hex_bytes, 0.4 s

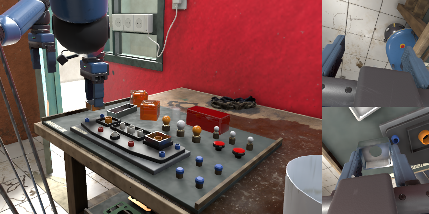R -200 242 815, 0 100 0, 59 0 -81, 49. L -428 175 1003, 0 100 0, 79 0 -61, 94. Base. Camera 320, 1 30 95, 100 -3 0

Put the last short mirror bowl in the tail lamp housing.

808B7579F80581B61689B800800800800800800000800800800
